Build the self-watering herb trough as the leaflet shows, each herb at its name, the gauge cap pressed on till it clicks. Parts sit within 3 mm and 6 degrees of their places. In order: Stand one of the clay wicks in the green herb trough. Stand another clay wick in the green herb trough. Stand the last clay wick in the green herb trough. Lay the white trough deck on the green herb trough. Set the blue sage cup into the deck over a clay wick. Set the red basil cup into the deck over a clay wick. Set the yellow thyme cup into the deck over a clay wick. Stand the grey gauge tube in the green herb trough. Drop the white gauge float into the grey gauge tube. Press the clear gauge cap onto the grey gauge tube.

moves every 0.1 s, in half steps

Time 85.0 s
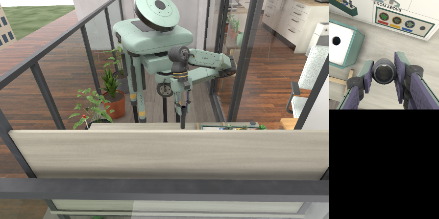C536 R521639438509595470404500471028e580620507

R614490483500466500500e507496560
R614492483500464500500e498480564
R605502484499468498500
R594516485499472498500
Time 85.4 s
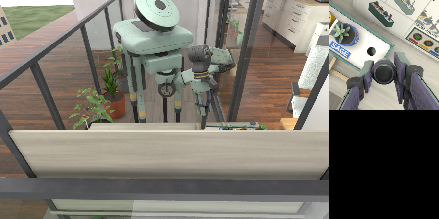C536 R545638435515595474414499449028e581618519

R558536490499482498500
R528548495499490498500
R504534499499496498500
R499512498
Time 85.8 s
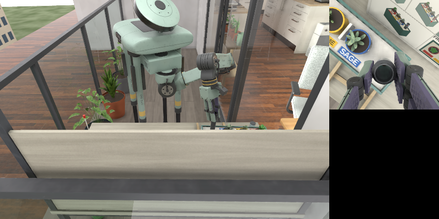C536 R553646434518595475419500441028e582622522

hold
hold
R499510503
R499522503
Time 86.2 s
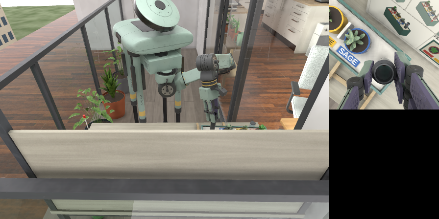C536 R553646434518595475419500441028e583622522

R499528503
R500530500
R500544500
R500558500
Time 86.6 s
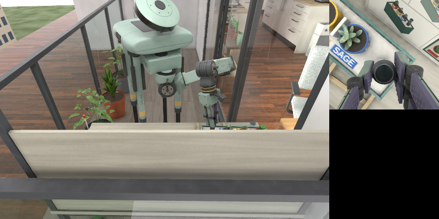C536 R553653434518595475419500441028e584625523

R500568500
R499564498
R500552500
R500532500
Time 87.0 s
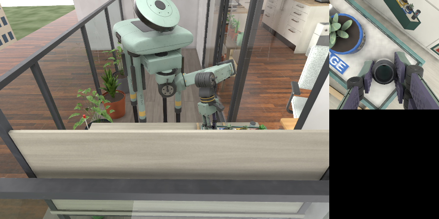C536 R553667434518595475419500441028e586631524

R500516500
hold
hold
R500502500500500500513
hold
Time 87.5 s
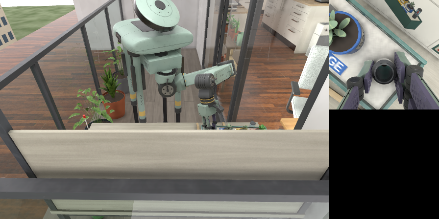C536 R553668434518595475419500441029e586632524

hold
hold
hold
hold
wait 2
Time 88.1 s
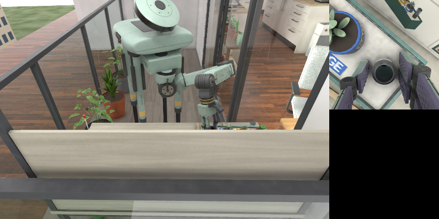C536 R553668434518595475419500441041e586632525

R500468500
R498438501500502500486
R482426502500506500500e490470485
R463434506502512499500
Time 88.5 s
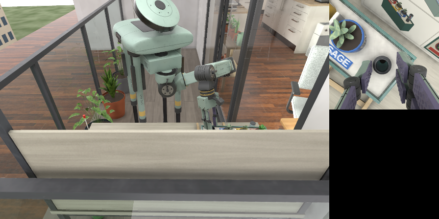C536 R550656434518595474418500443030e585628524

R431450508502520499500
R404468512500528500500
R389482515500530500500
R389490515500530500500
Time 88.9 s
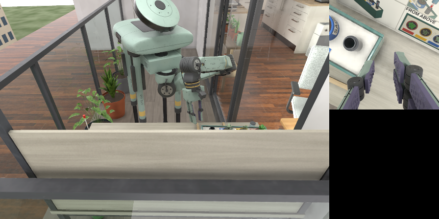C536 R531650437513595471408501460027e582622517

R387492516501532502500
R386492517501532502500
R387492516501532502500e477476438
R385494515498532501500e471476433
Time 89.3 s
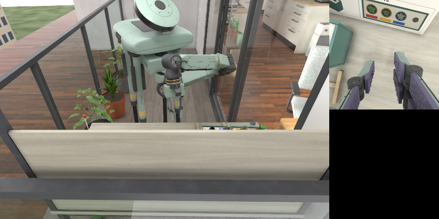C536 R507648440506595469402501482027e578616506

R386494514499532503500e466478429
R387492516501530502500e462490408
R387492516501532502500e454492403
R389494515501532502500e446496402
